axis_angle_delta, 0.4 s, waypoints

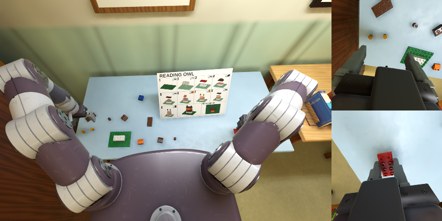R 303 -475 48, 0 -1 -100, 99 -10 1, 31. L 417 395 144, 0 0 -100, 0 -100 0, 94. Base. Camera 8 -8 923, 48 -5 -88, -10 -99 0

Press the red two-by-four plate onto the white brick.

right position: 0.9 15.9 2.3; rotation: 0.77 0.63 0.01 0.3; gripper: 0.0
left position: 0.0 0.1 0.0; rotation: -0.97 0.25 0.03 0.1
